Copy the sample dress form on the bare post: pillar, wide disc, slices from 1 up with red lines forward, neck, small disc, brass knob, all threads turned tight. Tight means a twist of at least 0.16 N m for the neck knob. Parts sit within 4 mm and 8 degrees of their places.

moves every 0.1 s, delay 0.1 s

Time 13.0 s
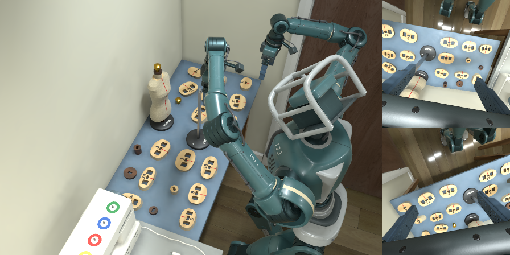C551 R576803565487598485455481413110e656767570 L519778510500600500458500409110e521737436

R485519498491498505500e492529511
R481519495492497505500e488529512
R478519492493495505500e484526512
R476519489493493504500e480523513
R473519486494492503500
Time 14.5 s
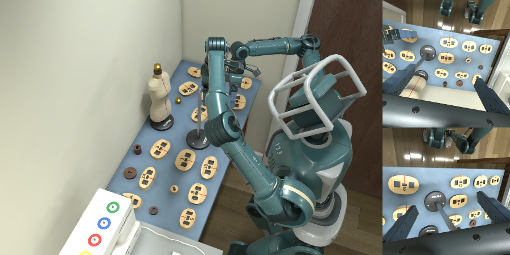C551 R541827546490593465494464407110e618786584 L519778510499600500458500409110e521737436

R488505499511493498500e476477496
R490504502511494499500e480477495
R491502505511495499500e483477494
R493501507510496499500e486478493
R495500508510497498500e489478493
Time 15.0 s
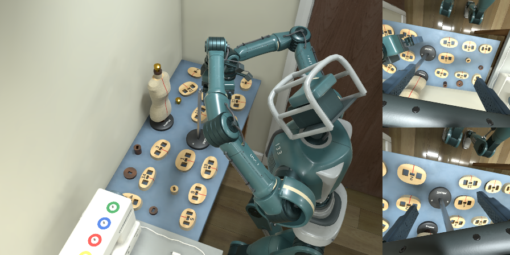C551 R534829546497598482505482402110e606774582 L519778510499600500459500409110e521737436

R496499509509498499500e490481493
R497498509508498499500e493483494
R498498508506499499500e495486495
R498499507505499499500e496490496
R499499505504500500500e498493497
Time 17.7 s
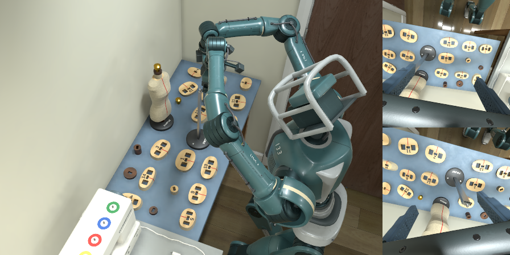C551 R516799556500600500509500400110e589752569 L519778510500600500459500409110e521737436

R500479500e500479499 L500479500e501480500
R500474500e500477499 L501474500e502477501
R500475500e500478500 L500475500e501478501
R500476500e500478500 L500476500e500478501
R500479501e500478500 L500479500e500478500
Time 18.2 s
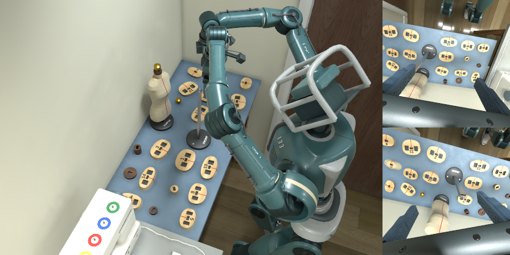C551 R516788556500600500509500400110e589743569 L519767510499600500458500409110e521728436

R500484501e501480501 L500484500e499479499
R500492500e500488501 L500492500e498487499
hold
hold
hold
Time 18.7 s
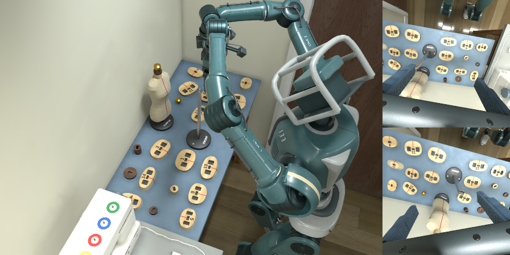C551 R516782556500600500509500400110e589735569 L519761510500600500459500409110e521720436

hold
hold
B502497501
B505492502
B509486503
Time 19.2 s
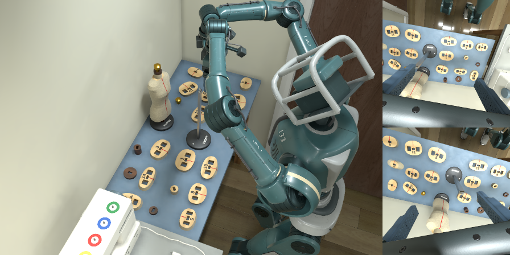C551 R516782557500600500509500400110e589735569 L519761510500600500459500409110e521720436

B513480505
B516474506
B519470507
B521467508
B523465509
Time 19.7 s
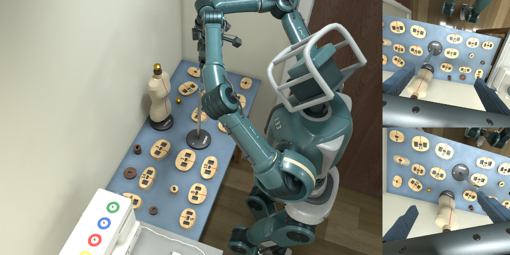C551 R512782570500600500511500401110e585735582 L515761523499600500460500408110e519720448

B523464509
B524463509
B523464509
B521467508
B519470507
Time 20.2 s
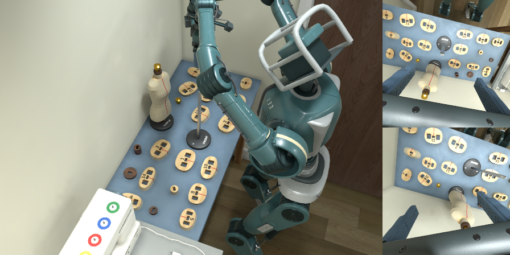C551 R504782589500600500515500401110e578735603 L510761543500600500464500407110e516720467

B517474506
B514479505
B510485504
B505491502
hold
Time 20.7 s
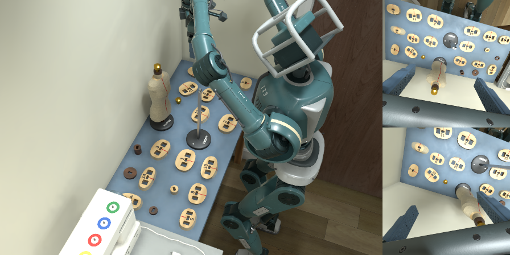C551 R500782601500600500516500401110e572735618 L506761554500600500465500406110e514720480

hold
hold
hold
hold
hold
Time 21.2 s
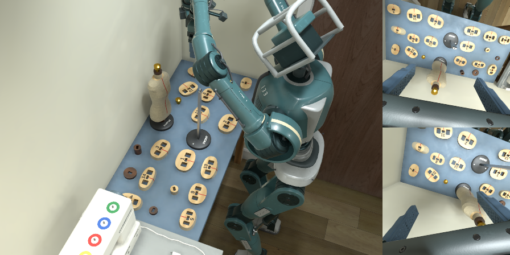C551 R500782601500600500516500401110e572735619 L506761554500600500465500406110e514720481

hold
L497505499500500500460
L493513497500500500460
L486525494500500500460
L479534491500500500460
L474542490500499500460
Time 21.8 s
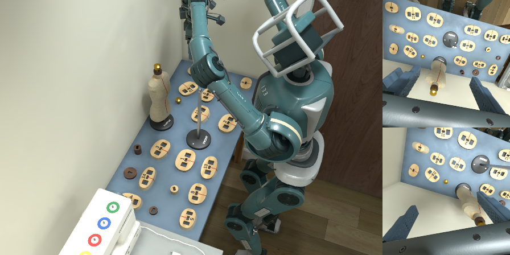C551 R500782601500600500516500401110e572735619 L503766553499600500465500406087e511722479

L472546490e482516488
L472548489501498502500
L472547488501497503500
L472547489501496503500
L471547489501495502500
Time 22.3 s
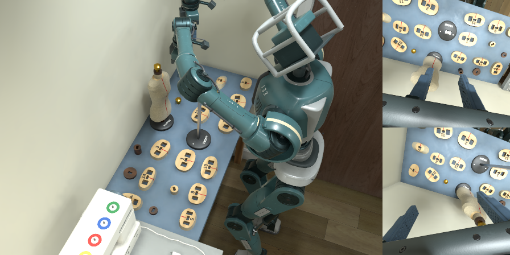C551 R500782601500600500516500401110e572735619 L489790548497600501468500405047e501731473

L471547489501495503500
L472547489501495503500e490518495
L472547489501495503500
L472547489501494504500
L471548489501494504500
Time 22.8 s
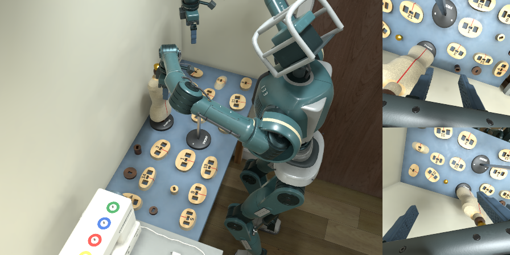C551 R500782601500600500516500401110e572735619 L474815542493600502476500403047e494742470

L471547489501495504500
L471548488500495504500
L472547489500495503500
L472548489501495503500
L471548489501495504500
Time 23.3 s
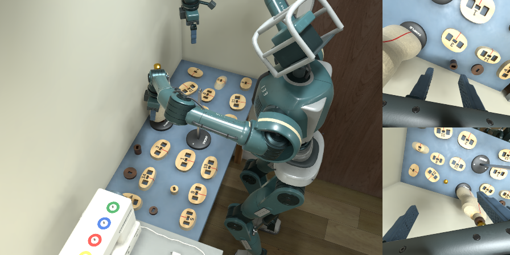C551 R500782601500600500516500401110e572735619 L459840536487599502486500401047e490756471

L471547489500495504500e498537503
L472547489500495503500
L474544490500496503500
L476539491500497503500
L483528494501498502500
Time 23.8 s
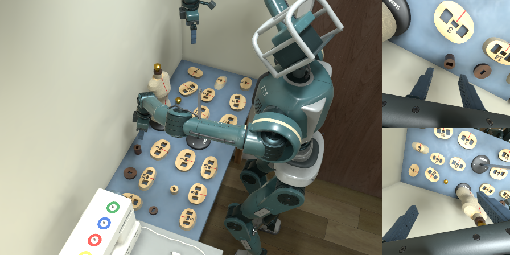C551 R500782601500600500516500401110e572735619 L444864530481598500495499400047e489776473

L489518496
L495508499
hold
hold
hold
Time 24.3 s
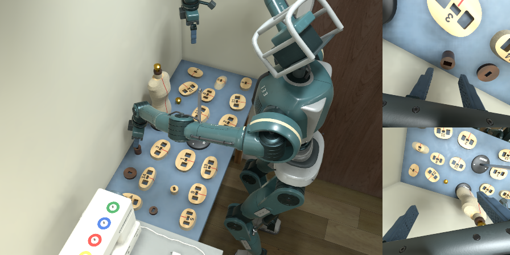C551 R500782601500600500517500401110e572735619 L439873529480598501496500400047e491784476

L499507499499499501500
L499516499
L500523500
L500525500
L500523500
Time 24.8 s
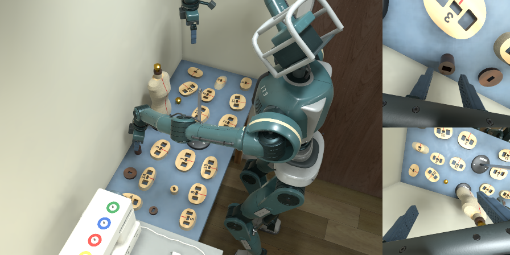C551 R500782601500600500516500401110e572735619 L439880528479598500497499400047e493789478

L500520500
L500514501
L501510501
L500504500
hold
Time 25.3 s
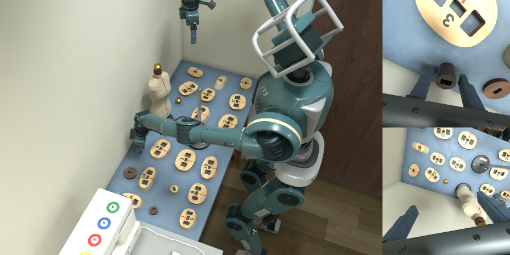C551 R500782601500600500516500401110e572735619 L439888528479598500497499400047e497797482

hold
L500500500500500500460
L500500500500500500460
L500500500500500500460
L500500500500500500461
hold
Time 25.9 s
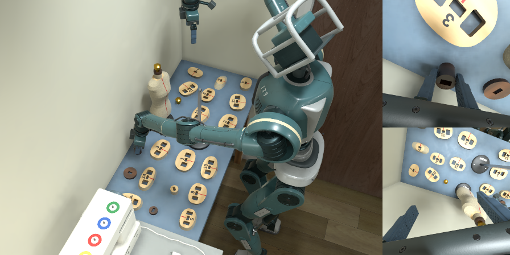C551 R500782601500600500516500401110e572735619 L439888528479598500497499400033e497798482

hold
L500497500
L500491500
L502482501500501500500
L508472502
L516463504500502500500e484463477
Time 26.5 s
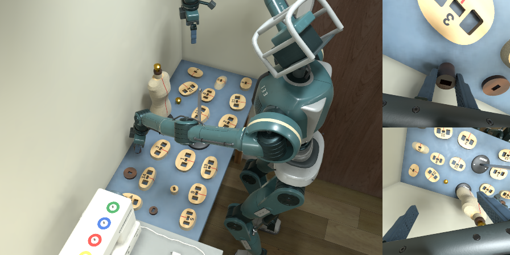C551 R500782601500600500516500401110e572735619 L439884528479598500497499400032e495794480

L524458506500503500500
L529456508500504500500
L531456508500504499500
L530455508500504499500
L530455508499505499500
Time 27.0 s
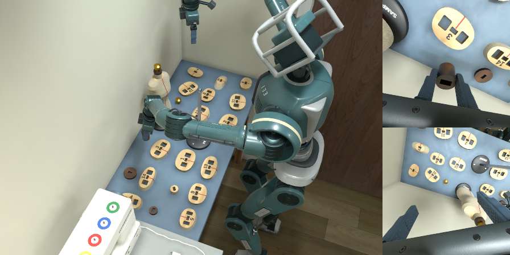C551 R500782601500600500516500401110e572735619 L451864532478598502491500400032e488773470

L530456508499505500500
L530456508500505499500
L529455508500505499500
L529455508500505499500
L530455509499505500500e508469500
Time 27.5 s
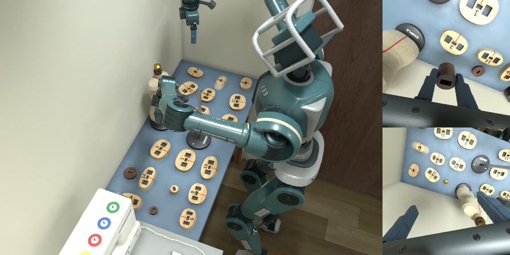C551 R500782601500600500516500401110e572735619 L467840535479598504482500402032e489756466

L530456509499505500500e509471501
L530456509500505499500e510472500
L529456508500505499500
L530456508500504500500
L531457507500504500500
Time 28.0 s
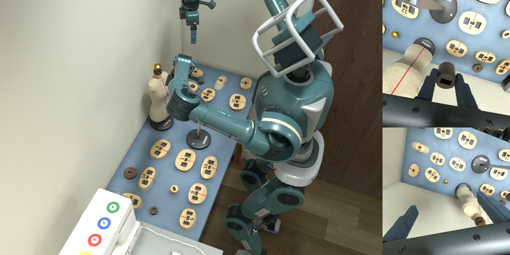C551 R500782601500600500516500401110e572735619 L482817540479598505474500404032e493741465

L530459507500504500500
L530463507499503499500
L530473507499502499500
L530486506
L527498505e508491509
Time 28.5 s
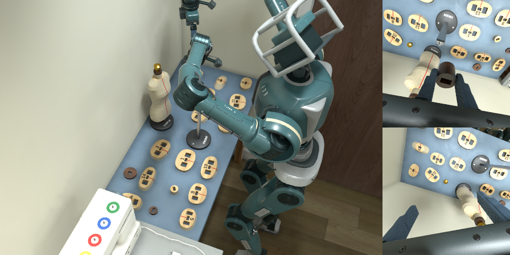C551 R500782601500600500516500401110e572735619 L498797543480598506468499405032e499731467

L522506505
L515510504
L507513502
L502511500
hold
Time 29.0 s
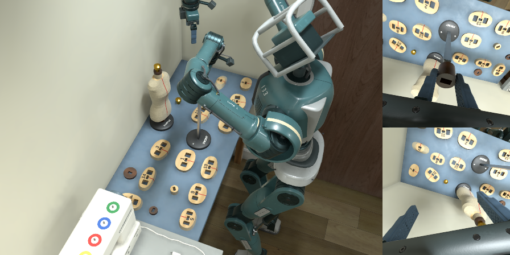C551 R500782601500600500516500401110e572735619 L508800546480598506468499405032e502729471

L500501500
hold
hold
L500499500501498500500
L500499500501496500500
L500498500500495501500
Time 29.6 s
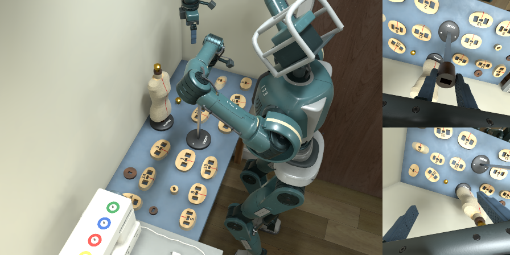C551 R500782601500600500516500401110e572735619 L508801545480598506469500405032e501730471

L500498501500496501500
L500499501
L500500500500499500500
hold
hold
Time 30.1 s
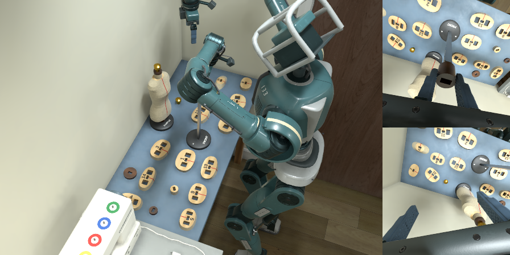C551 R500782601500600500516500401110e572735619 L508801546479598505474500403032e502729472

hold
L500501500
L500503500
L500505500
L500505500
L500505500
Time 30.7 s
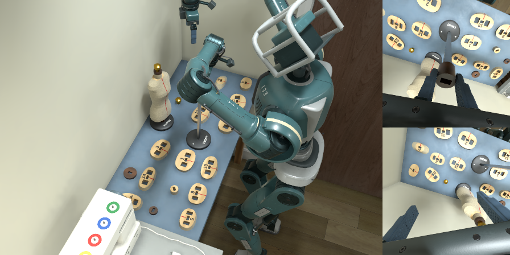C551 R500782601500600500516500401110e572735619 L508802546479598505474500403032e502729472

L500505500
L500505500
L500505500
L500506500
L500506500
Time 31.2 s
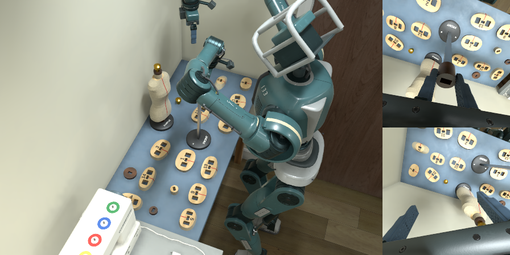C551 R500782601500600500516500401110e572735619 L508805546479598505474500403032e501730473

L500505500
L500504500
L500503500
hold
hold
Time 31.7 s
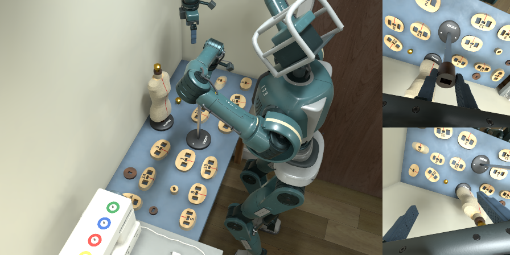C551 R500782601500600500516500401110e572735619 L508807546479598505474500403032e501731473

hold
L500505500501500500508
L500512500501500502500
L499517500502500508500
L499519500503500514500e512491514
L499520501505500518508
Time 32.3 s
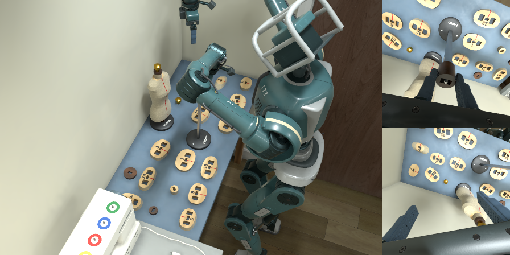C551 R500782601500600500516500401110e572735619 L508812546472596507474500403033e501732475

L499521501505500519500
L499522500505500519500
L499523500505500517500
L500527500503500512500e507514526
L500534500501500506500e491531519
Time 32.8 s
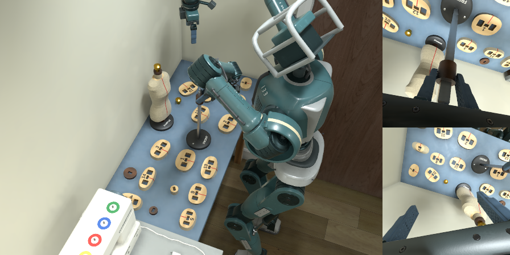C551 R500782601500600500516500401110e572735619 L507823546443581515474500403033e510729487

L500543500500500500500e477549510
L500548500500500498500e473558504
L500551500500500498500e478562503
L500552500e483564501
L501551500e489561499
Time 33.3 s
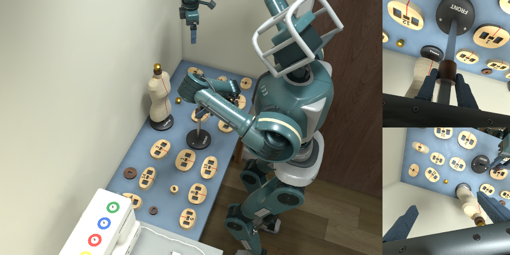C551 R500782601500600500517500401110e572735619 L507847546442580515475500403033e501753493

Re501501500 L500551500e494560496
L500551500e499552497
L500549500e503548497
L501542501e505541496
L501536500e506533497
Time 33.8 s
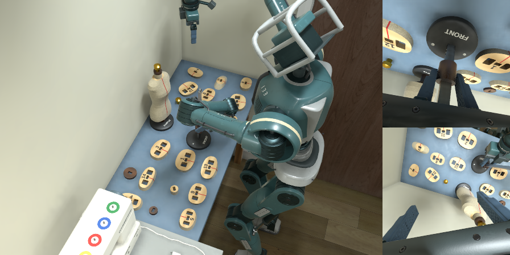C551 R500782601500600500516500401110e572735619 L507873546442580515475499403033e499782492

L501527500
L501518500
L500509500
hold
hold
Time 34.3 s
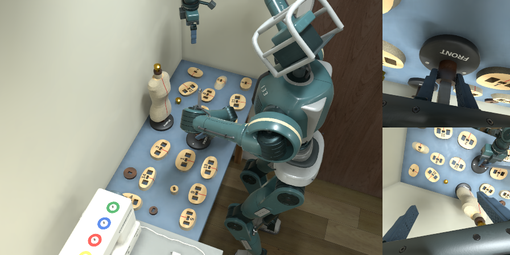C551 R500782601500600500516500401110e572735619 L507884546442580515474500403033e501793492

hold
L500500500500500499514
hold
L500500500500500500500
hold
L502497499
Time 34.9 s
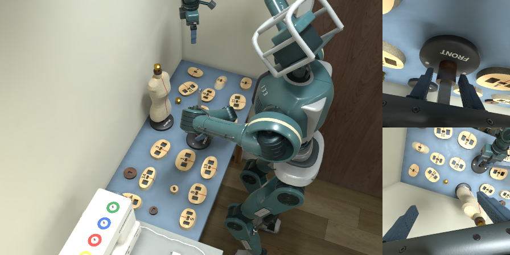C551 R500782601500600500516500401110e572735619 L507884546443581515474500403047e501793492

L505492498
L512485496500499500500
L520478493500497499500
L523477484499493496500
L521482471499487493500
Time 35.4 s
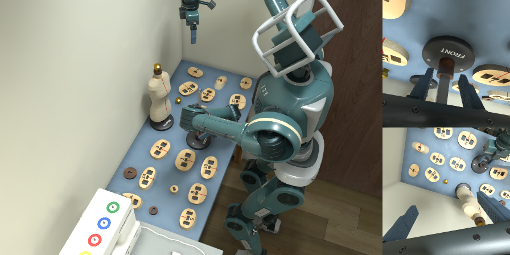C551 R500782601500600500516500401110e572735619 L512878544443581514476500403047e501791492

L509489459499481491500
L493493452499476489500
L476496451500472486524
L464498454502470485500
L456500460503469485500
